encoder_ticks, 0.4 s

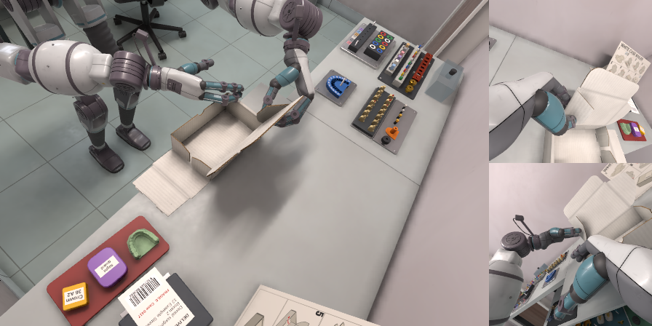R joints 11 14 -22 116 35 -20 56, 592 49 927, 31 93 -18, 95 -30 10, 119, tips 22 -12 152, 30 128 154, 8 129 155. L joints 50 18 -23 90 58 -67 52, 784 -6 973, -16 -84 -52, -96 1 29, 14, tips 21 -43 151, 30 -77 153, 6 -77 153. Torso joints 517. Base. Camera 926 -480 1498, -18 50 -85, 80 58 18
2174,2211,1798,3366,2446,1816,2685,119,22,-12,152,30,128,154,8,129,155,2618,2253,1786,3072,2707,1287,2636,14,21,-43,151,30,-77,153,6,-77,153,517,0,0,2048

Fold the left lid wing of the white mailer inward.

2172,2196,1810,3359,2455,1771,2712,105,22,-12,152,30,128,154,-12,118,155,2623,2250,1786,3066,2708,1287,2634,0,22,-53,149,30,-69,152,6,-74,153,516,0,0,2048
